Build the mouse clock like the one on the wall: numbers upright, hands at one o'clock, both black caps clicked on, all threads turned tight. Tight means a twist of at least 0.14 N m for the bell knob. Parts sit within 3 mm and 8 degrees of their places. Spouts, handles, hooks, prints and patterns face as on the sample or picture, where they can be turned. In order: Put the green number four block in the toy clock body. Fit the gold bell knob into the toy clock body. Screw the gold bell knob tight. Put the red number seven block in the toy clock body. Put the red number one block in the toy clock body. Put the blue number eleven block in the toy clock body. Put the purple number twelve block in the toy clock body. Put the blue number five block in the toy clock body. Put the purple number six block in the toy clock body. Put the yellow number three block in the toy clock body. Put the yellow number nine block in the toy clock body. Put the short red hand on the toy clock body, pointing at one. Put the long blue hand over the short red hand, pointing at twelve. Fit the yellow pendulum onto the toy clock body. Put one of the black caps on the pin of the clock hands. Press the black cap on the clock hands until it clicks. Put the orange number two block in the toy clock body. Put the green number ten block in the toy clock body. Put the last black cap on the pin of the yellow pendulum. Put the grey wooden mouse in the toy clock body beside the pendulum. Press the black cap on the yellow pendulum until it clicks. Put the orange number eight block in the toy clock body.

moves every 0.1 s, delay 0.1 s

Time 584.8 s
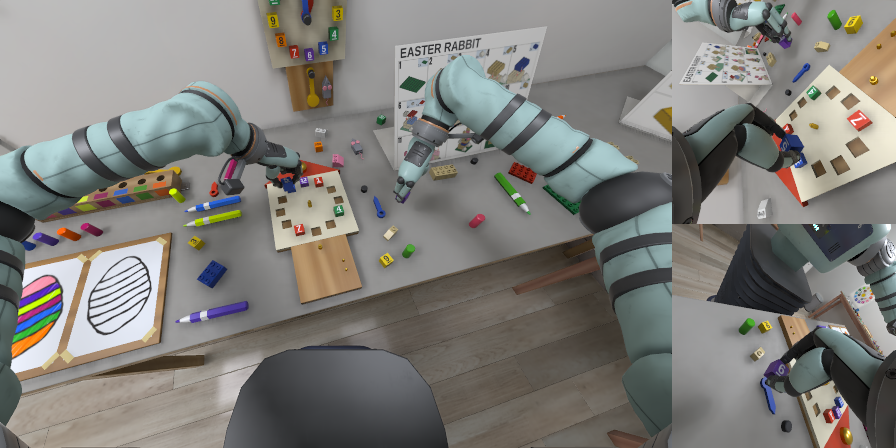C560 R539596322500600500437500423009t513524604i513553605m505537553e599559287 L481593325485598511408490461008t513474604i513445605m505462552e399554285 E500545

L544507473501510504500
L541515475500509504500
L529522481500508503500
L516526489500506502500
L507522495
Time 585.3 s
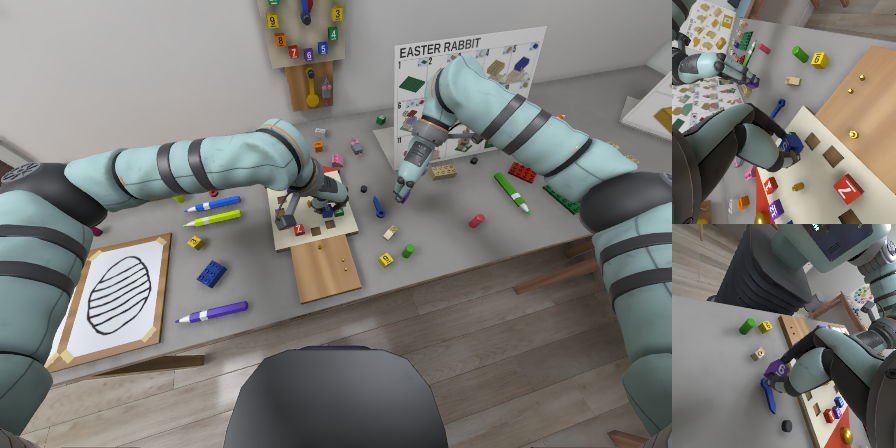C560 R539596322500600500437500423009t513524604i513553605m505537553e599559287 L499603314480597515404484476008t513474604i513445605m505462552e413560292 E500545

L501515498
L499507499
hold
hold
hold
hold
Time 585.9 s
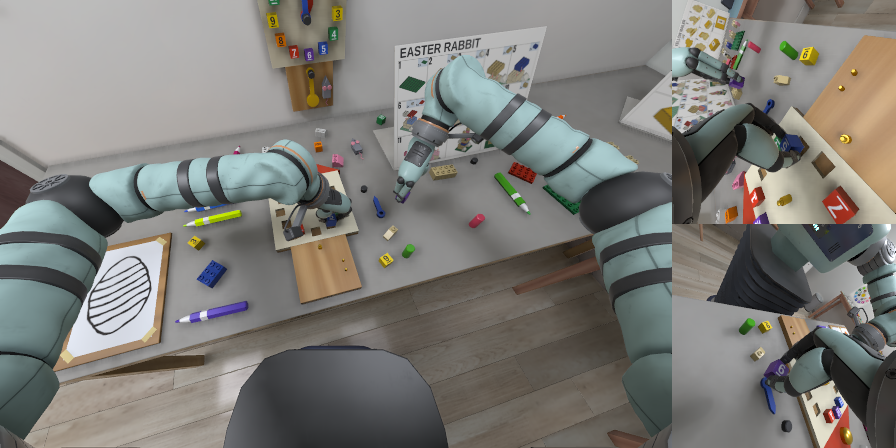C560 R539596322500600500437500423009t513524604i513553605m505537553e599559287 L500607314480597515404484477008t513474604i513445605m505462552e414564291 E500545

hold
R498499500 L499498499
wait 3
L499499500501500499500
L499500500501500498500
L500501500
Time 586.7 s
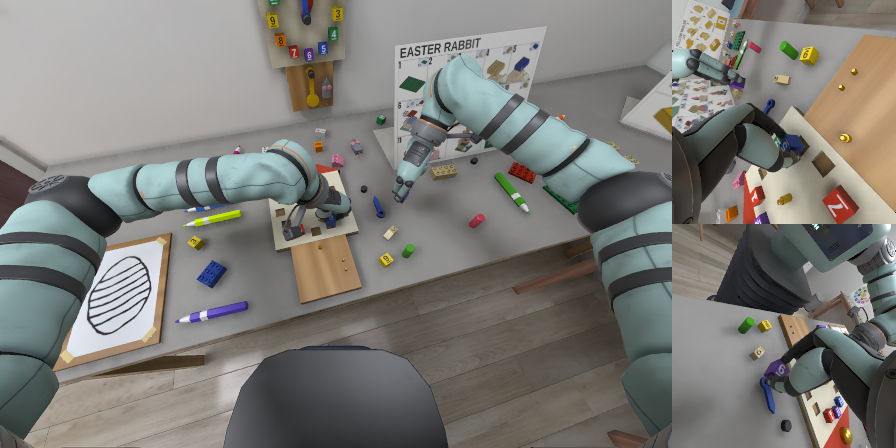C560 R539596322500600500437500423009t513524604i513553605m505537553e598559287 L500607314481597516404485477008t513474604i513445605m505462552e413564291 E500545

L500503499501500499500
L500503499
L499502499
L500501500
L501500501
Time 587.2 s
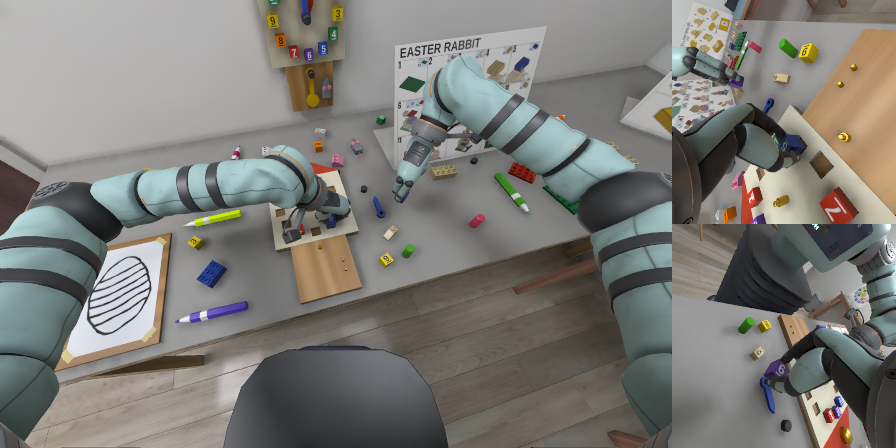C560 R539596322500600500437500423009t513524604i513553605m505537553e598559287 L500609314482597517404487477008t513474604i513445605m505462552e413566290 E500545

L501500501502499499500
L500500499505499497500t502491498
L499501497508500496500
L498501497509500495500
L498501497509500495500
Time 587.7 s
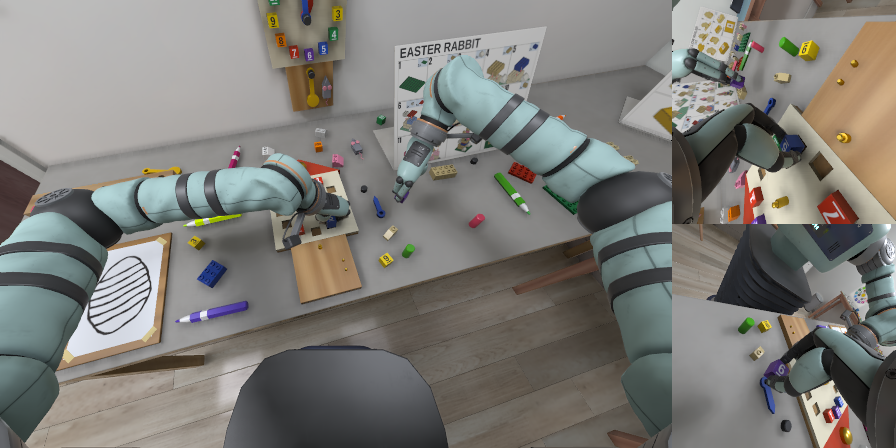C560 R539596322500600500437500423009t513524604i513553605m505537553e598559288 L500610314487596525403493475009t513475604i513446605m505462552e410570287 E500545

L498501496509500495500
L498500497507500496500
hold
hold
hold
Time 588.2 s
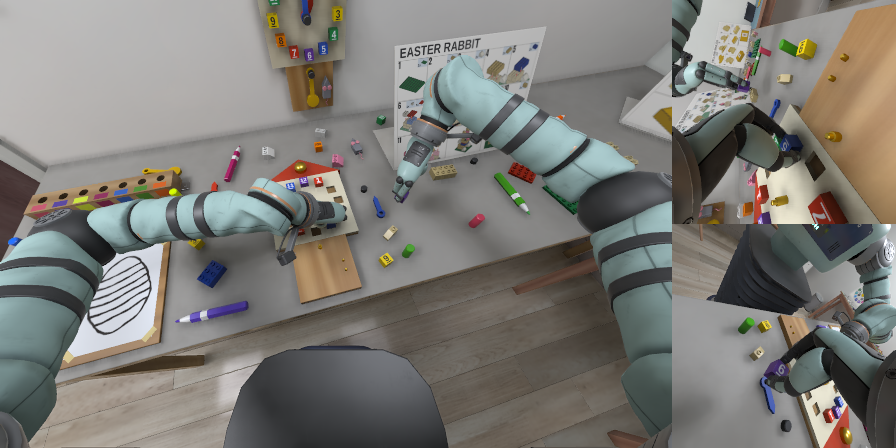C560 R539596322500600500437500423009t513524604i513553605m505537553e598559288 L499610314493593535403502475008t513474604i513445605m505462552e407574284 E500545

Lt501495499i501504499
L500499499t500499500i500500501
Lt500501500i500499500
Lt500502500i500499500
Lt500503500i500499499
Lt500504500i500498500
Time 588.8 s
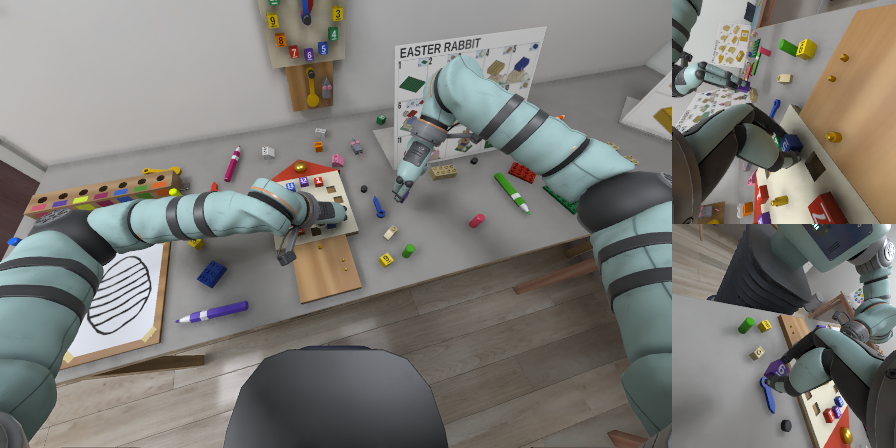C560 R539596322500600500437500423009t513524604i513553605m505537553e598559288 L499610314493593535403502475010t512475604i513443605m505462552e407574284 E500545

Lt501505500i500497500
Lt501505500i500498500
R499498498 L499498499t501505500i500500499
R495494497500506499500 L499490499i500501500
R488490496499513498500 L499479499
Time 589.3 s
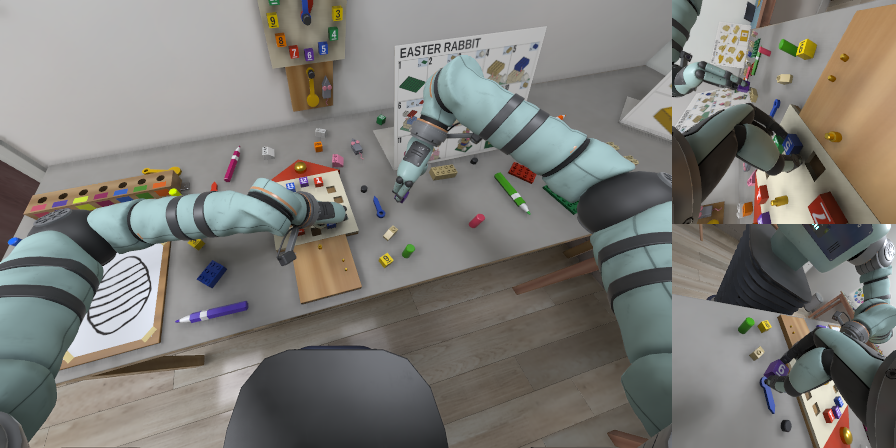C560 R538596322500600500436500424009t513524604i513553605m505537553e599559287 L499610314493593535403502475017t513481604i513441605m505462552e407573284 E500545

R479490494499522498500 L492468498499497498500i500499500m500501504
R473493492500529498500 L482462496497492496500t499500500i500499500m500501505
R470495491500533497500 L468468495496489496500m500500505
R469496491500535497500 L456479493495488495500i500499500m500500505
R470498491500537496500t502510497i501491498 L450488492494487495500m500500505
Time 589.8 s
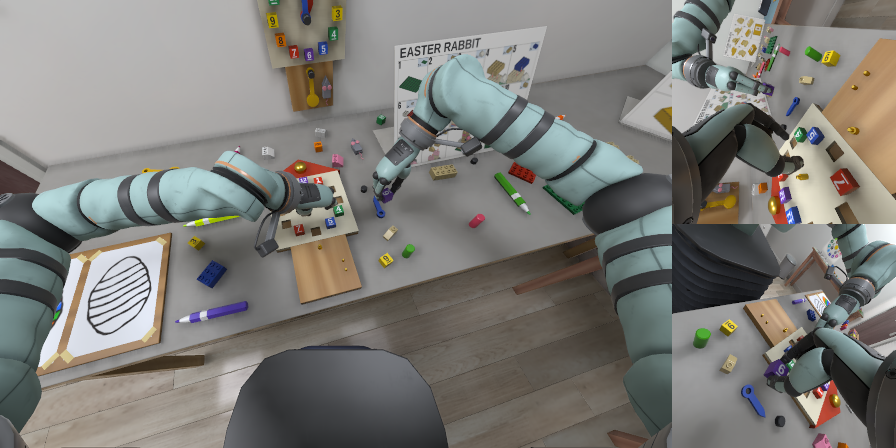C560 R526593319505600498407504463009t513524604i513553605m505537553e600559286 L489594312494595530407506463018t512482604i513440605m505463557e394561280 E500545

R471498491500537496500 L450494492494487495500m500501504
R472498492501536496500 L451498493494486496500m500500502
R472499492502536496500 L451499493494485496500m500500501
R473499492503536496500i502489497e482490511 L451499493493485496500
R473500492503536495500e475489514 L451499493493486497500
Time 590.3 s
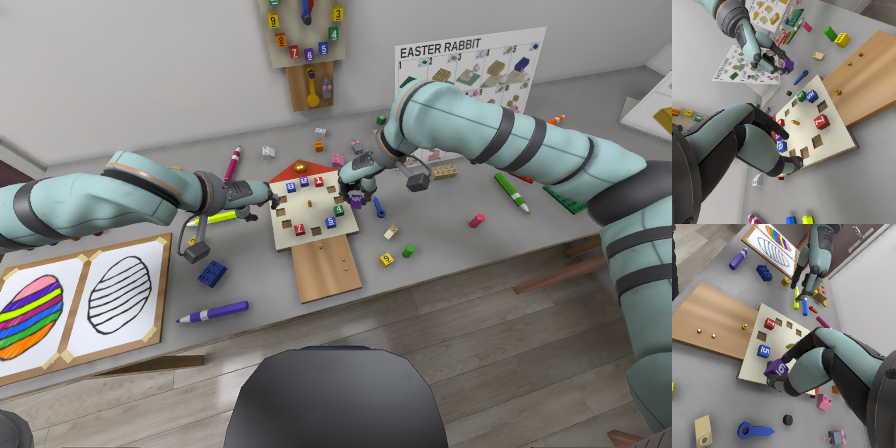C560 R510593315512599493406513531008t514525604i513554606m505537553e596554290 L462592308497598518421509439018t512482604i513440605m505463562e375547256 E500545

R472502492503536495500 L451499492494486497500
R472504492504536495500 L450500492494486498500
R473508492504536495500 L450502493494486498500
R474513492504535495500 L452505493494487498500
R481518494504530495500 L461511494495489499500
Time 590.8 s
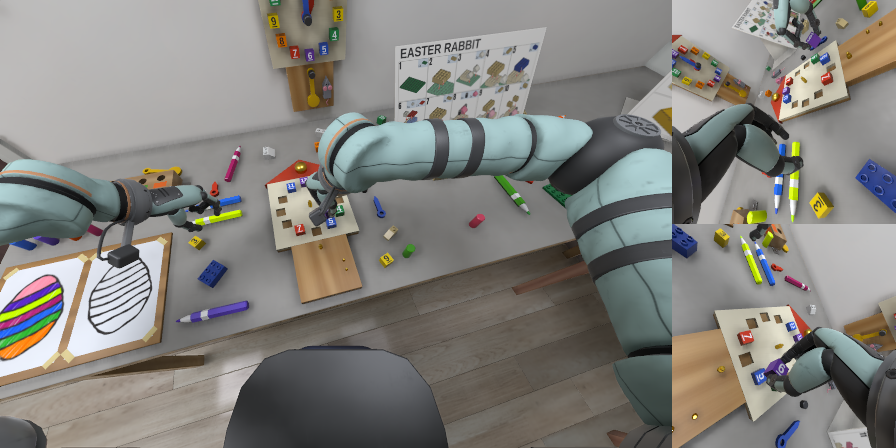C560 R495597311517598490448518583008t514525604i513554606m505537553e572544299 L434594305500600505440504420018t512482604i513440605m505463562e372523234 E500545

R489521496504525495500 L472517495496492500500
R495519498502515497500 L485517497498495500500
R499515498501506500500 L495514498
R501509498 L500507499500499501500
hold
